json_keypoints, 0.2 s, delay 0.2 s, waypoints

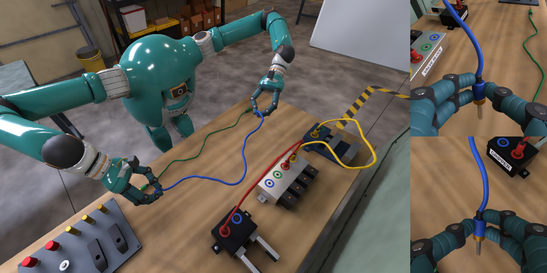R 508 -343 116, 43 44 -79, 77 -63 7, 8, tips 0 -12 144, 12 13 146, -12 13 146. L 524 106 125, 21 -80 -57, -98 -21 -6, 7, tips 0 13 145, 12 -11 146, -12 -12 147. Base. Camera 787 -375 586, -52 42 -75, 68 73 -6
{"right": {"points": [455.8, -396.6, 210.6, 496.7, -334.5, 115.4, 518.3, -352.0, 117.4], "thumb": [0.0, -12.1, 144.4], "index": [11.5, 12.6, 145.8], "middle": [-11.5, 13.2, 146.2]}, "left": {"points": [498.8, 201.7, 193.4, 510.4, 103.1, 124.6, 537.0, 108.9, 126.3], "thumb": [0.0, 12.9, 144.5], "index": [11.5, -11.2, 145.8], "middle": [-11.5, -11.7, 146.5]}, "base": [0.0, 0.0, 0.000]}

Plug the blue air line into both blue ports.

{"right": {"points": [477.4, -384.2, 215.6, 533.0, -311.3, 137.6, 547.7, -324.9, 137.9], "thumb": [0.0, 7.3, 134.1], "index": [11.5, -2.6, 138.8], "middle": [-11.5, -3.8, 138.3]}, "left": {"points": [501.2, 183.7, 183.2, 535.8, 77.1, 139.2, 554.2, 85.0, 139.2], "thumb": [0.0, -16.1, 127.4], "index": [11.5, 10.7, 134.9], "middle": [-11.5, 12.8, 134.4]}, "base": [0.1, 0.1, 0.000]}
